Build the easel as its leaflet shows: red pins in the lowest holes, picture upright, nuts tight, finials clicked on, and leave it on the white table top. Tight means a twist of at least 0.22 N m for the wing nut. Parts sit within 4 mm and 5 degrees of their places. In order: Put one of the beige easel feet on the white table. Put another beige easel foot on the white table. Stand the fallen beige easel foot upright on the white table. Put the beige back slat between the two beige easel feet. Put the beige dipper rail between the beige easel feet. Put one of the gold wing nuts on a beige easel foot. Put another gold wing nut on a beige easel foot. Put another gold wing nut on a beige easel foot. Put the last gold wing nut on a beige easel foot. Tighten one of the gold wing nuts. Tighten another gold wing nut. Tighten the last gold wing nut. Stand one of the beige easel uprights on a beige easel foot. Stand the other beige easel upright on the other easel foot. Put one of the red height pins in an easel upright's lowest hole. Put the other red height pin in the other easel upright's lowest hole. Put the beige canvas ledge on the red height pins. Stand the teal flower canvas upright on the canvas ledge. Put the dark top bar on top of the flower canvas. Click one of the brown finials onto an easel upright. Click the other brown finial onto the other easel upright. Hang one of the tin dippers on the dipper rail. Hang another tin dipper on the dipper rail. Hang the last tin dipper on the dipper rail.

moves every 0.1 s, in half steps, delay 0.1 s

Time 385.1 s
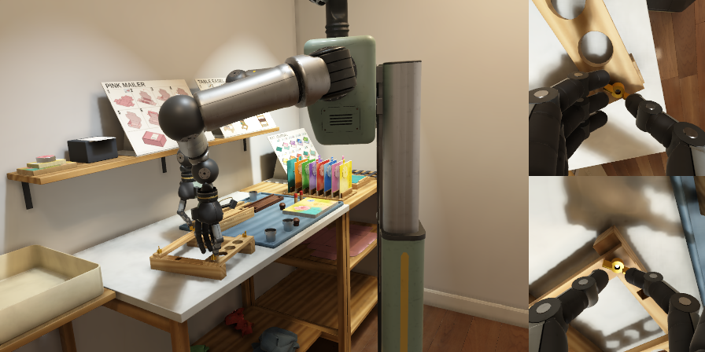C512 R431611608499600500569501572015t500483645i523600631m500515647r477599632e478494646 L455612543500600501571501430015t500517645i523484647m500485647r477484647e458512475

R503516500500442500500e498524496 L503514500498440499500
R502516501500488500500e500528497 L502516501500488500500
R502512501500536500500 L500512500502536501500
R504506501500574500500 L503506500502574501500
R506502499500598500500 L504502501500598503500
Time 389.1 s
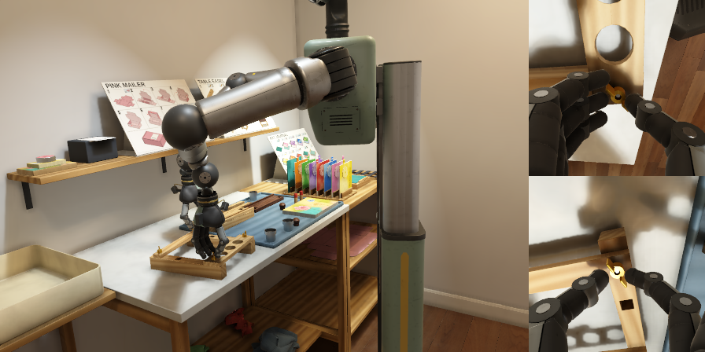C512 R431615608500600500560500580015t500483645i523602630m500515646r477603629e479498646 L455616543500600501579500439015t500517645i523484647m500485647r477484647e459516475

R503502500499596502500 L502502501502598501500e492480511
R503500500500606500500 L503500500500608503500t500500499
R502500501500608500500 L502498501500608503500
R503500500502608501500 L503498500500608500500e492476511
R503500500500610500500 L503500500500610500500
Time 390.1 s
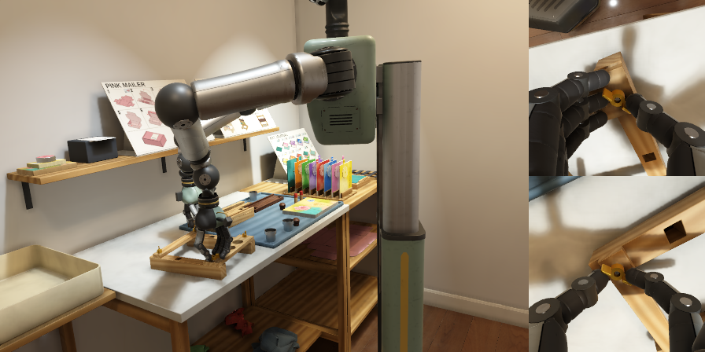C512 R431616608499600500547500412016t500482645i523603629m500516647r477603629e483513651 L455616543500600501411500454016t500518645i523484647m500484647r477484647e455503481

R501498498500608500500 L504498498500608500500e494474518
R503500500500608500500 L503500500500610500500t500498500
R500498500500608500500t500501500e502512494 L503500500502610501500e498492509
R500498500500610500500e498504493 L503498500502608501500
R501498498500602500500e496502495 L504498498500600500500e504506498
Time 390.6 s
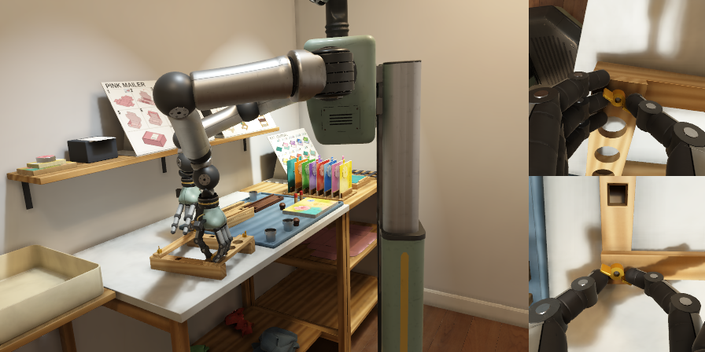C512 R431616608500600500449500414016t500482645i523603629m500516647r477603629e484518651 L456616543500600501414499552016t500518645i523484647m500484647r477484647e454498484

R503498500499562502500m500499499 L501498498500564500500
R503498500500522500500
Lt500497499
Rt500502500
R502496501502492501500 L503498500500494500500
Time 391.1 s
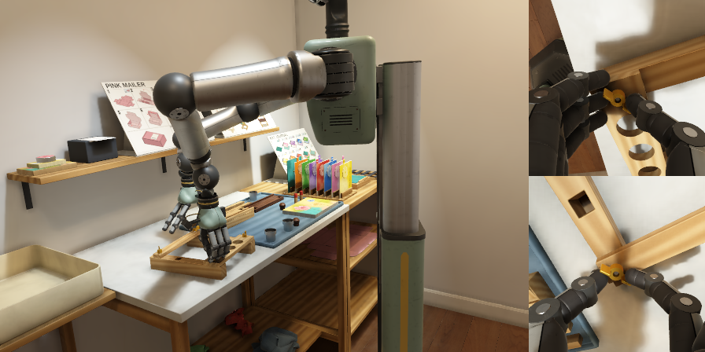C512 R431616608500600500427500432016t500482645i523603629m500516646r477603629e485518651 L455616543500600501432499573016t500517645i523484647m500484647r477484647e454499483

R501492498502454501500m500499500 L503494500499456502500
R501488498500412500500t500502499 L506488499499414502500m500501500
R503484500500394500500t500500499 L504486501499394502500t500499499
R503484500500392500500t500499500m500500501e490464497 L502486501500390500500t500501500
R503486500500392500500m500501500e488464493 L502486501500392500500m500499500
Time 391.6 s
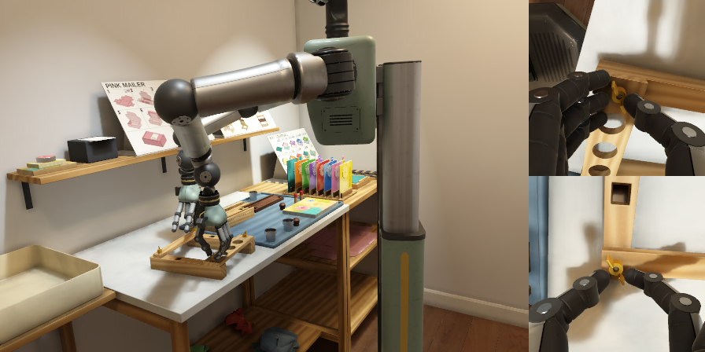C512 R431613608499600500483500402013t500484645i523603629m500515646r477603629e483514651 L456614543499600501402499519013t500516644i523484647m500485647r477484647e455503480

R503486500500390500500e489466494 L502486501500392500500
R504490501501392498500 L500492500500392500500
R503494500501394498500 L502496501500392500500
R503498500500394500500 L502498501500392500500e504520501
R503500500500392500500 L502500501500392500500
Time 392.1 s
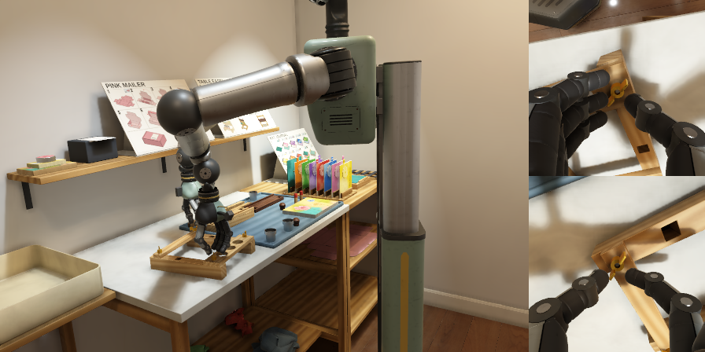C512 R431611608500600501575501434015t500483645i523603629m500516646r477603629e481505650 L456612543499600501433500426015t500516645i523484647m500484647r477484647e457508476

R502498501500390500500 L500498500500390500500
R502498501500390500500 L500498500500390500500e504514498
R502498501500392500500 L500498500500392500500e498496506
R503498500500392500500 L502500501500392500500
R504500501501392498500 L503502500500392500500e500502500
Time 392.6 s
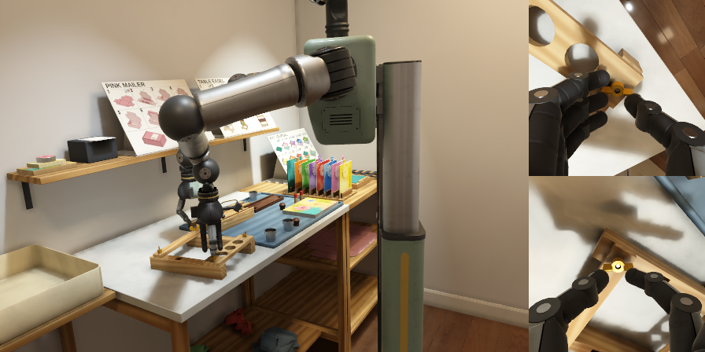C512 R431611608499600500595501531015t500483645i523603629m500516646r477603629e479498648 L455612543499600501529501404015t500516645i523484647m500484647r477484647e458511476

R502502501502396501500e493486482 L502504497500394500500e498498506
R500508500500416500500e494504488 L500508500500416500500
R502514501500442500500e498522496 L503514500500442500500
R503516502500490500500 L503514500500490500500
R504512501500536500500 L502512501500536500500
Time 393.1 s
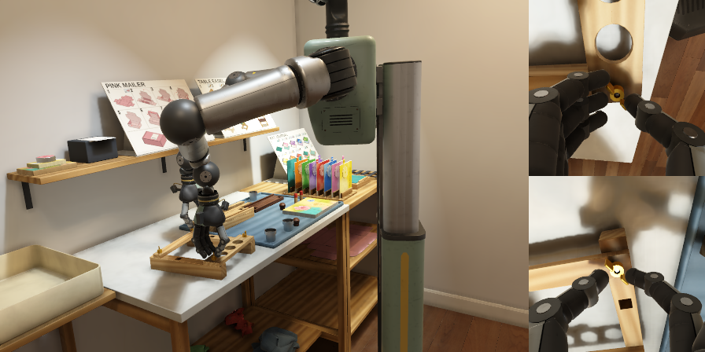C512 R431614608500600500549500587015t500483645i523603629m500516646r477603629e478496645 L455615543499600501586501449015t500516645i523484647m500484647r477484647e458513476

R504508501500574500500 L504508501500574500500e494488511
R503502500499598502500 L503502500500598500500e492478511
R503500500500608503500 L502498501500608500500
R502500501500610500500 L502498501500608500500t500501500m500501500
R502500501500608500500 L502498501502608501500
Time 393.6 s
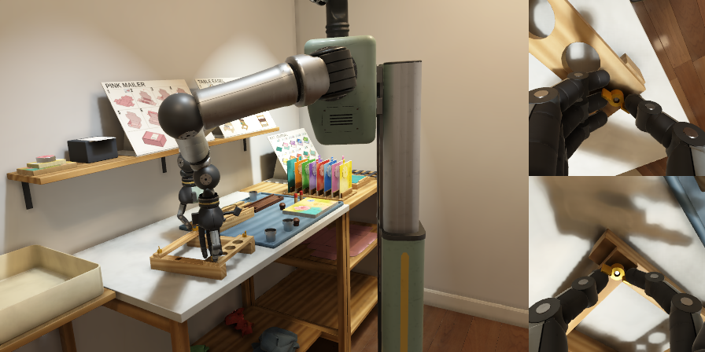C512 R431615608499600500599501515016t500483645i523603629m500516646r477603629e480505649 L456616543500600500514500401016t500517645i523484647m500484647r477484647e457509478

R503500500500608500500 L503500500502608501500
R503498500500610500500e504524498 L503500500500610500500m500501500
R503500500499610502500m500499501 L503498500500610500500
R503500500499608502500e504520501 L503498500500608500500
R503498500500608500500m500498500 L504498498500610500500t500499501
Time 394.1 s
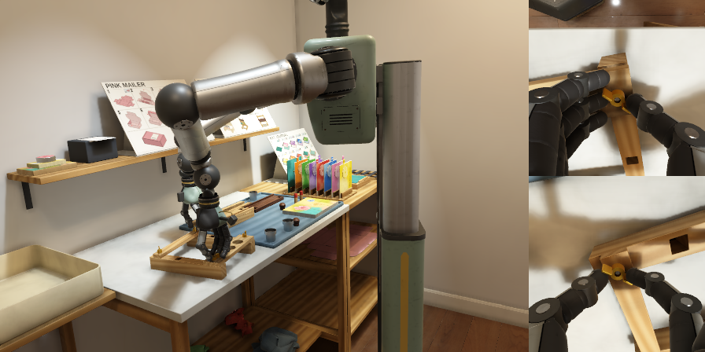C512 R431616608499600500564501423016t500482645i523603629m500516647r477603629e483512651 L456616543500600501423500437016t500518645i523484647m500484647r477484647e455504481

R501498498500608500500 L504498498500610500500e493472522
R501498498499608502500t500501499 L503500500500608500500
R501498498499608502500 L501500498500608500500t500498500e498492506
R500498500500608500500e502512494 L502498497500608500500t500498499
R500498500500608500500m500498499e499504492 L504500498500608500500e495494506
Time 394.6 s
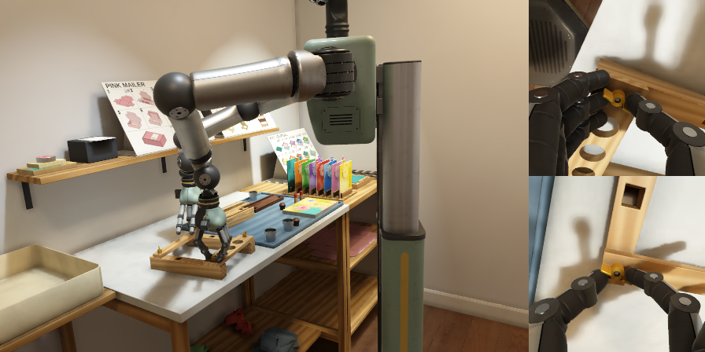C512 R431616608500600500468500405016t500482645i523603629m500516647r477603629e484518651 L456616543500600500406500533016t500518646i523484647m500485647r477484647e454498484

R500496500502594501500e498500493 L503498500500594500500e501508498
R503492500502518501500t500501500 L503494500500518500500e505524484
R503486500500436500500 L503488500500438500500t500498499
R503484500500398500500 L503484500502398501500
R504486498500390500500m500501500 L502486501499390502500
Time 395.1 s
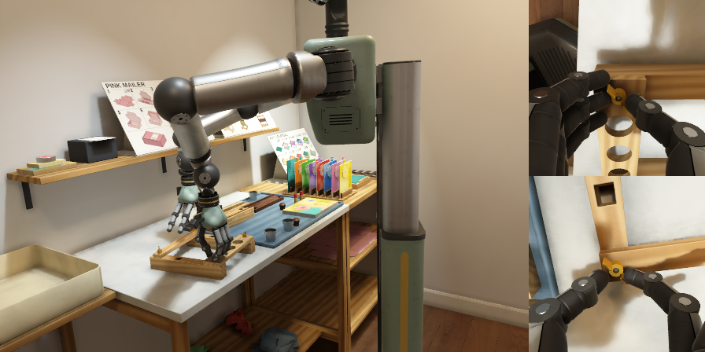C512 R430614608499600501472500404013t500483645i523603629m500514646r477603629e484514651 L456614543500600501404499529014t500517645i523484647m500485647r477484647e455503480

R504486498501390498500e489462494 L502486501500390500500t500501500
R502486501501390498500 L500486503500390500500t500501500e503510492
R502490501501392498500 L502492501500390500500e501506498
R503496500500392500500 L502496501500390500500e503514500
R504498501500390500500 L503498500500390500500
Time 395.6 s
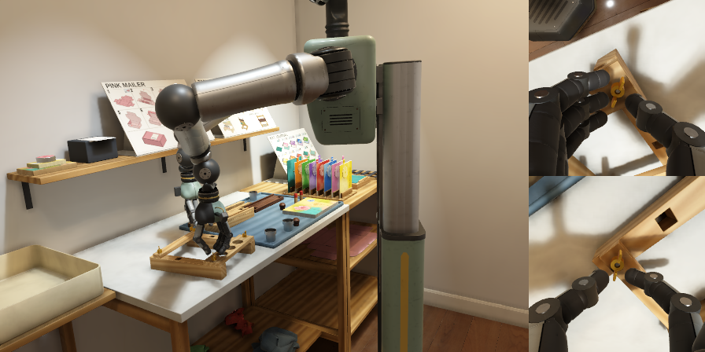C512 R431612608499600501560501420014t500483645i523603629m500515646r477603629e481506651 L456612543499600501420500440015t500517645i523484647m500485647r477484647e456505478

R503498500500392500500 L500498500500392500500
R503498500501392498500 L500500500500394500500e505520496
R502498501501392498500 L500498500500392500500
R502498501500394500500 L502498501500392500500e504514498
R503498500500392500500 L503500500500392500500e502508501
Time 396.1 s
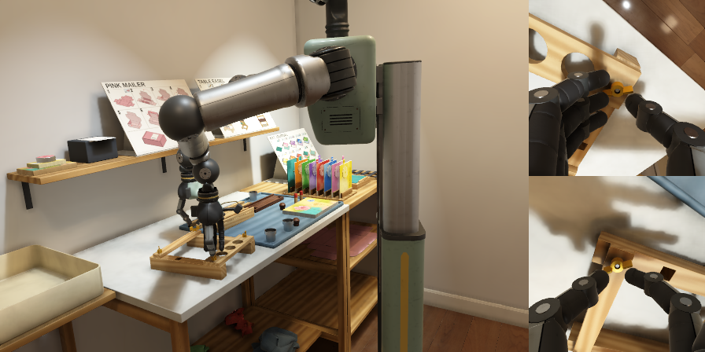C512 R431612608499600501598501520014t500483645i523603629m500515646r477603629e479497648 L455612543500600501519501402015t500517645i523484647m500485647r477484647e458512475

R504500501500390500500 L502500501500390500500e498498506
R502502501500394500500e494490485 L501502498500394500500e498498506
R502508501500416500500e496508492 L501508498500416500500
R502516501500442500500e498524496 L503516500500442500500
R502516501500490500500e500526497 L502516501500488500500
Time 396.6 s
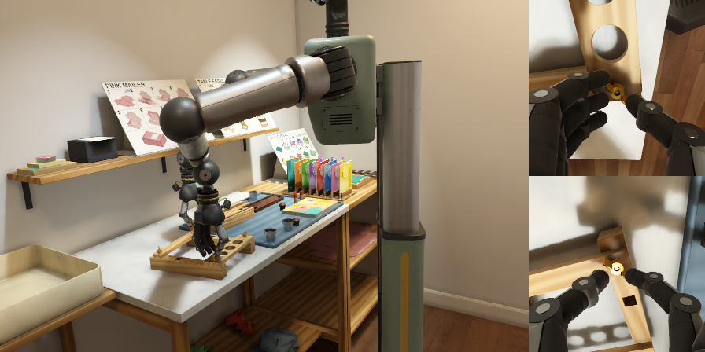C512 R431614608499600500550500587014t500483645i523603629m500515646r477603629e478496646 L455614543500600501586501448015t500517645i523484647m500485647r477484647e458513476

R502512501500536500500e503530502 L503512500500536500500
R503506500500574500500e505530504 L503506500500574500500
R504502501500598500500t500499500 L503502500500598500500
R504500501502606501500 L502500501500606500500e491476516
R504502501502610501500 L502500501502610501500t500499500
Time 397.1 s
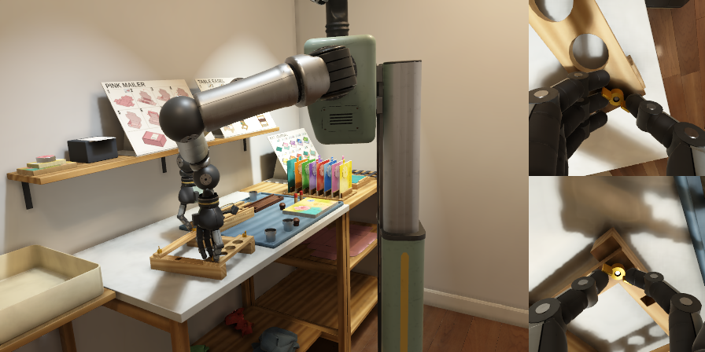C512 R431616608499600501594500535016t500482645i523603629m500516646r477603629e480503648 L455616543500600500534500406016t500518645i523484647m500485647r477484647e457510478

R502500501499608502500 L503498500502608501500
R503498500499608502500t500501500 L503498500500608500500
R503498500500610500500 L504500501500610500500
R503500500500610500500e502518494 L504500501500610500500
R503500500499608502500 L503498500500610500500
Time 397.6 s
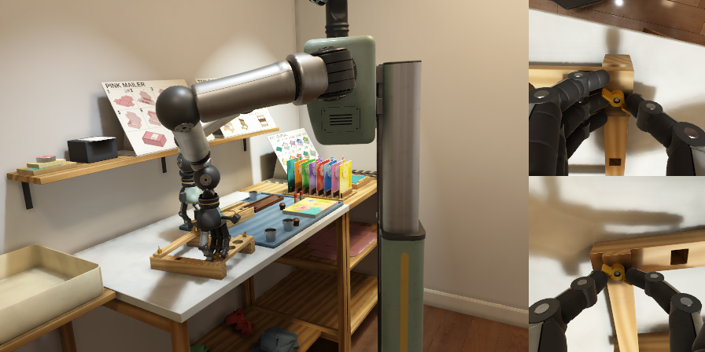C512 R431616608500600501584501446016t500482645i523603629m500516646r477603629e482510650 L456616543500600501445500416016t500518645i523484647m500485647r477484647e456506480

R501498498499608502500 L504498498500608500500
R501498498499610502500 L504498498500608500500t500498500
R501498498500608500500t500501500 L503498500500608500500e494476518
R501500498500608500500m500499500 L501498498500610500500
R501500498499608502500t500502500e499510494 L501498498500610500500m500500499e499496504
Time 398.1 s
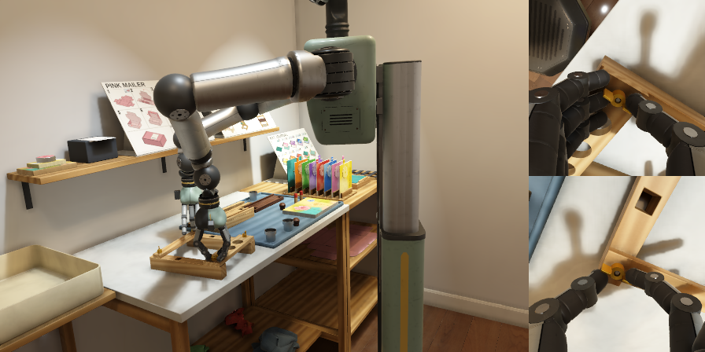C512 R431616608500600501488501401016t500482645i523603629m500516646r477603629e484518651 L456616543500600500401500514015t500518645i523484647m500485647r477484647e454498484

R502498501499608502500e496500495 L503498500500608500500
R502498501500600500500e498500493 L504500498502600501500t500498499e500502500
R500498500500564500500 L503498500502564501500
L503498500500524500500
R503498500500504500500 Lm500500501
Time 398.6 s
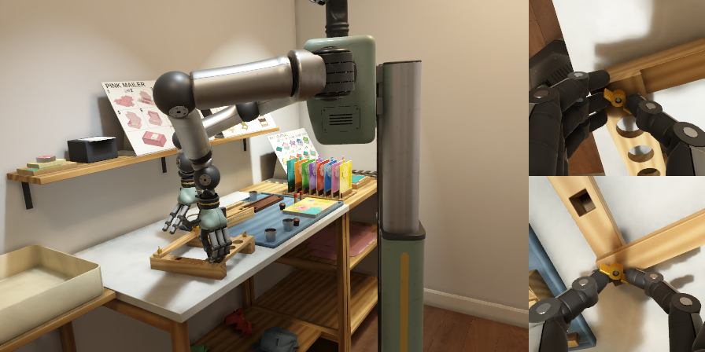C512 R430616608500600500428500431015t500483645i523603629m500515647r477603629e484518650 L456616543499600501432499573016t500518645i523484647m500484646r477484647e454498484

Lt500497499
hold
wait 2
R503492500502454501500 L503494500500454500500
R503486500502410501500 L503488500501408498500
R501482498500392500500 L504484498500390500500t500498499
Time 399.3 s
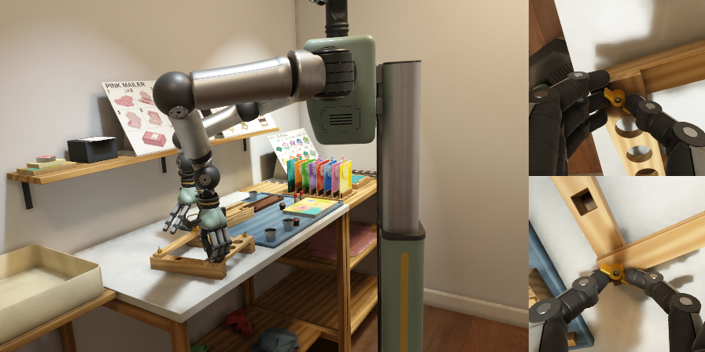C512 R431615608499600501445500416014t500483645i523603629m500515647r477603629e484516651 L456616543500600501417500556014t500516645i523484647m500484647r477484647e455500482

R504484498498392499500t500499500e486468495 L501484498498390499500t500501500
R503486500500392500500e488464496 L502486501498390499500
R502486501500390500500e489466494 L502488501500390500500
R503490500501390498500e490470490 L502492501499392502500
R503494500501390498500e490472487 L500496500497390500500
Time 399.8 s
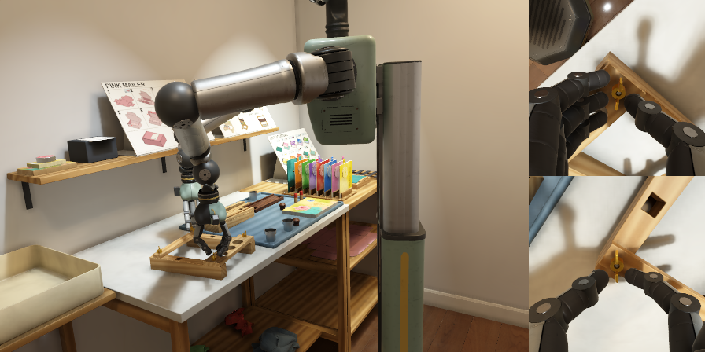C512 R431612608499600500533501406015t500483645i523603629m500515647r477603629e482508651 L456612543500600501405501468014t500516645i523484647m500484647r477484647e456505478

R503498500500392500500 L500498500498390499500
R503498500500392500500 L502498501500392500500
R504498501500392500500 L502500501500392500500e505520496
R503498502500392500500 L503500500500392500500
R502498501500390500500 L500498500500390500500e502506501
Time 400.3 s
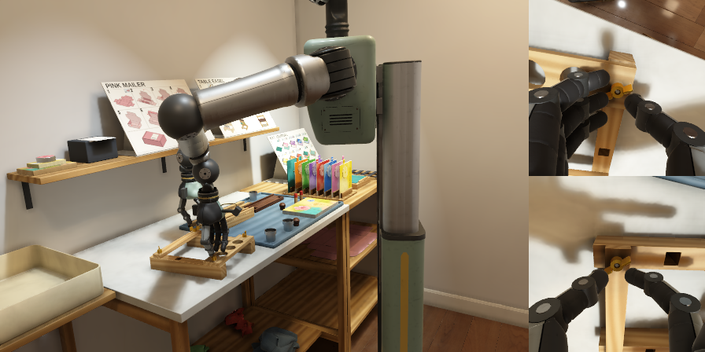C512 R431611608499600500598501479015t500483645i523603629m500515647r477603629e480501649 L456612543500600501478501402015t500517645i523484647m500484647r477484647e457511476

R501498498503390500500 L503498500498390499500e499500504
R503500500503392500500 L500500500499392502500
R502504501500396500500e494490485 L501504498499396502500e504518498
R502510501500416500500 L501510498500414500500
R502514501500442500500e498522496 L503514500500440500500
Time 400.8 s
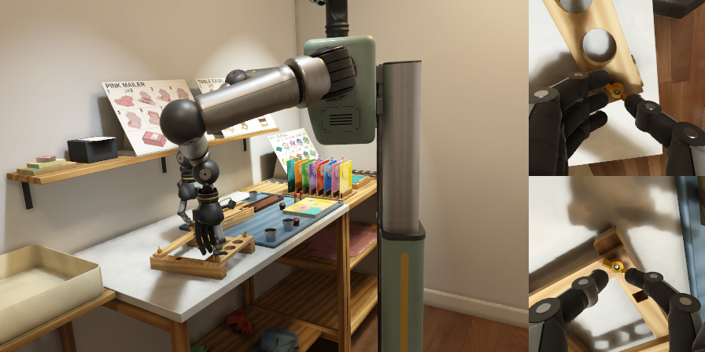C512 R431612608499600501563500578015t500483645i523603629m500515647r477603629e478494645 L455613543500600501577501436015t500517645i523484647m500484647r477484647e459515475

R502514501500490500500 L503514500500490500500
R503512502500536500500 L502512501500536500500
R504506501500574500500 L503508502500574500500e494488511
R503502500499598502500 L503502502502598501500e492478511
R503502500499608502500 L503498500502608501500
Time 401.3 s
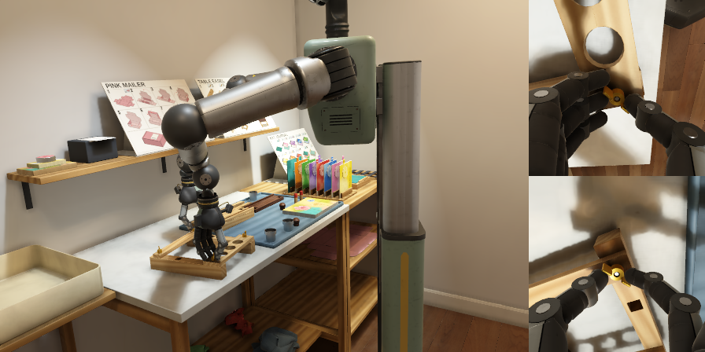C512 R431615608500600501579500562015t500482645i523603629m500515647r477603629e479501647 L456616543500600500561500421015t500517645i523484647m500484647r477484647e458513476

R503500502500608500500 L503498500500608500500
R502500501500610500500t500501500 L502500501500610500500
R503500500500608500500 L503500500500610500500m500501499
R503500500499610502500 L503498500500610500500
R503500500499610502500t500501499e503518500 L503498500500610500500
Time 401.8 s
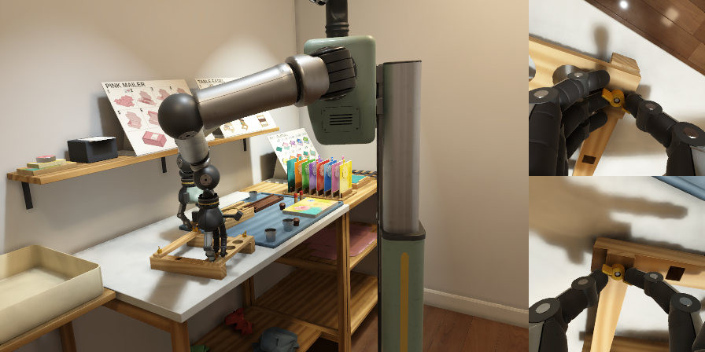C512 R431616608500600500594501465016t500482645i523603629m500516647r477603629e482510650 L456616543500600500464500407016t500517645i523484647m500484647r477484647e456509479

R503498500500608500500 L503498500502610501500
R501498498500608500500 L504498501503608500500
R501498498499610502500 L503498500501610498500m500501500e492472517
R501498498499610502500t500501500 L504498498500610500500
R501498498500608500500 L503498500500608500500t500499500
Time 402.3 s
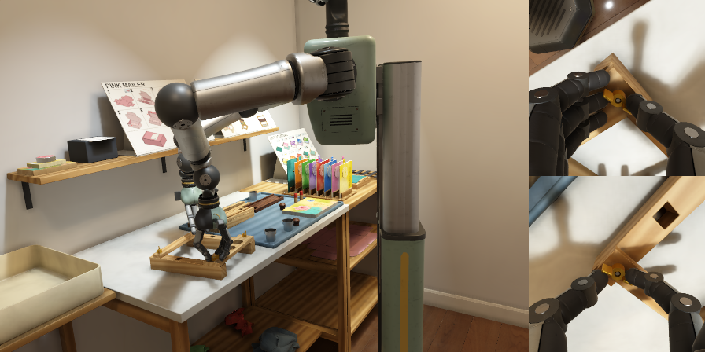C512 R431616608499600500518500402015t500482645i523603629m500516647r477603629e484516651 L456616543500600501402500482016t500518645i523484647m500484647r477484647e455502482

R500498500500608500500e500508493 L503500500502608501500
R500498500502608501500 L502500497502608501500m500501500
R500496500502594501500e499500494 L501498498500594500500e500502500
R503494500499518502500 L503494500500518500500t500498500
R503488500500436500500 L503488500500438500500
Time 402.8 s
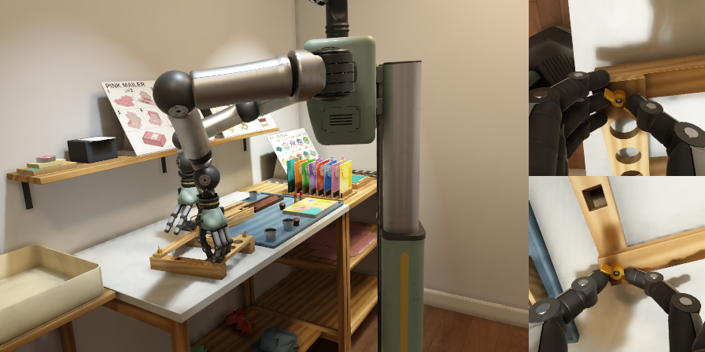C512 R430616608499600501435500424015t500483645i523603629m500516647r477603629e484517651 L456616543500600501424500565016t500518645i523484647m500485647r477484647e454500483

R503484500500398500500 L503484500500400500500
R504484498500392500500e488464496 L503486500500392500500m500499500
R504486501501392498500 L502486501498390499500
R503486500501390498500 L502486501498390499500t500501500
R503492500500392500500 L500492500497392500500e502510494
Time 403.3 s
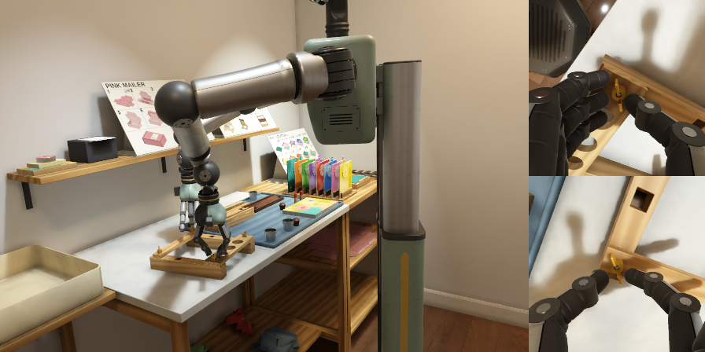C512 R431612608499600501524501403015t500483645i523603629m500515647r477603629e482508651 L456613543500600501403501477015t500517645i523484647m500484647r477484647e456505478

R503496500500392500500 L500496500497392500500e500508503
R503498500501392498500 L500498503499390502500
R503496500501392498500 L502498501500392500500
R503498500500390500500e491466486 L501500498500390500500
R503498500500392500500 L501498498500390500500
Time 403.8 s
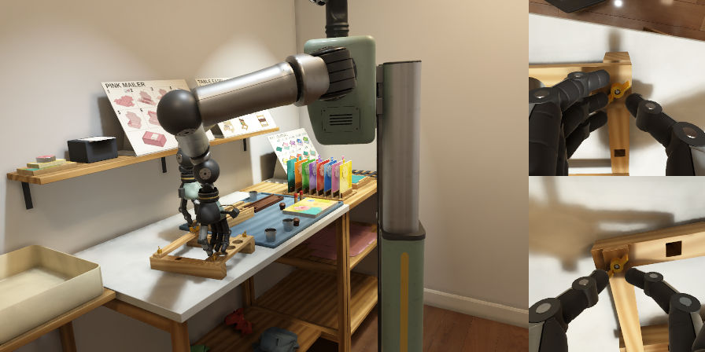C512 R431612608499600501595501470015t500483645i523603629m500515647r477603629e480500649 L456612543500600501468501405016t500518645i523484647m500484647r477484647e457510476

R502498501500392500500 L503498500500390500500e505518496
R502498501500392500500 L503500500498392499500e500508503
R502500501500392500500 L500500503500392500500e499502504
R502502501501396498500e495494486 L500502500500396500500e498496506
R502508501500414500500 L501510498500414500500
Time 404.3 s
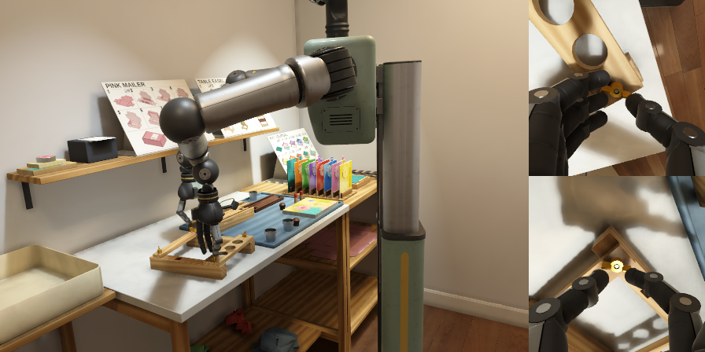C512 R431612608499600500576500566015t500483645i523603629m500515647r477603629e478494645 L455612543500600501565501424016t500518645i523484647m500484647r477484647e458512475

R503516502500442500500e498520496 L501514498500442500500
R503514500500490500500e502532501 L503516500500490500500
R503512500500536500500e503534502 L502512501500536500500
R502506501500574503500e504528505 L504506501500574500500e493484512
R504502501500598503500 L504502501502598501500
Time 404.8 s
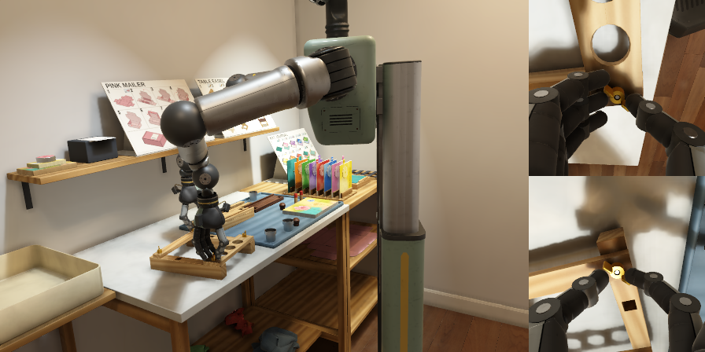C512 R431615608500600500565500576015t500483645i523603629m500515647r477603629e479500647 L455616543501600501575500434016t500518645i523484647m500484647r477484647e458513477

R504502501500608500500t500499500 L502500501502608501500t500499499m500501500
R504502501498608499500 L503500500500608500500
R502500501500608500500 L503500500500608500500
R502500501500610500500 L504500501502610501500
R503500500499608502500t500501500 L504498501502608501500t500499500
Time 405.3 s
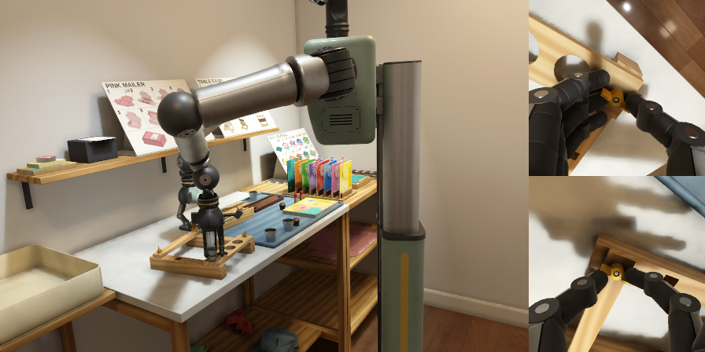C512 R431616608500600501600501495016t500482645i523603629m500515647r477603629e481507649 L456617543500600501494501400016t500518645i523484647m500484647r477484647e456509478

R503500500499608502500e503518500 L503498500500608500500e492476517
R503498500500608500500 L503500500500610500500
R503498500500610500500 L504498498500610500500
R503498500499610502500 L504498498502608501500e494472518
R503498500499608502500 L504500498502610501500
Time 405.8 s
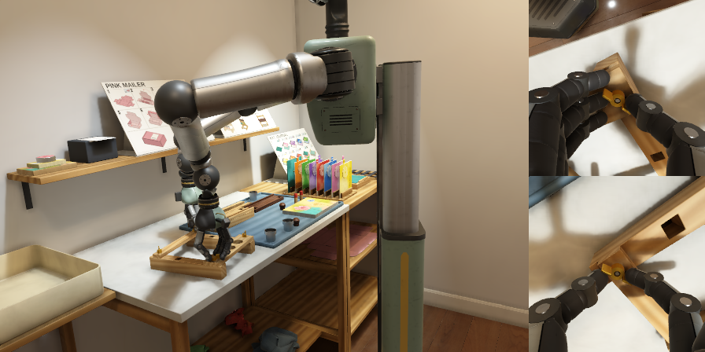C512 R431616608499600500538501407016t500482645i523603629m500516647r477603629e484515651 L456616543500600501407501462016t500518645i523484647m500484647r477484647e454501483

R503500500500608500500t500501500 L503498500500610500500e496482512
R501500498500608500500e499512492 L501498498500608500500t500498500e500502500
R501498498500610500500t500501500e498504493 L501500498502610501500m500501499
R500498500500600503500e498504493 L503498500502600501500e496496505
R502498501500564503500 L503498500500564500500
